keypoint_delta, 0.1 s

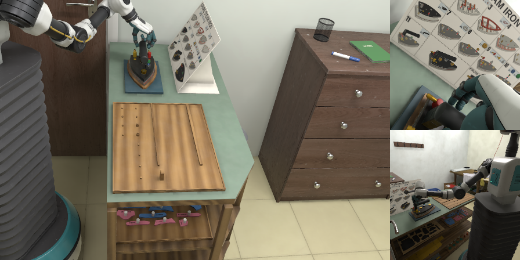R -123 852 1679, 0 100 -2, 99 0 15, 35, tips 15 22 124, 24 72 125, 6 72 125, -10 40 66, -22 40 59. Base. Camera 979, 8 61 79, 99 -13 0

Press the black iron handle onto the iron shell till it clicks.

R500494500495500504504500505t500500500i500500500m500500500r500500500l501499501 B500500500
